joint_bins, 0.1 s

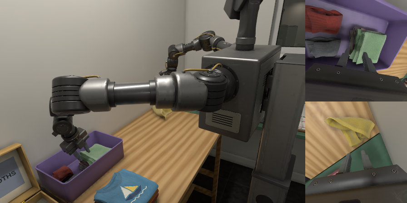R joints 105 34 -126 70 -63 14 -128, 650 -398 186, 13 -4 -99, 96 -24 14, 31. L joints 97 49 -124 78 -48 23 -51, 582 404 110, 8 -31 -95, 7 -95 32, 40. Torso joints 762. Base. Camera -161 784 662, 59 -71 -37, -78 -63 -4

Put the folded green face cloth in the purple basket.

126 128 128 128 129 127 128 71 134 125 127 133 122 123 138 92 131 128 128 128
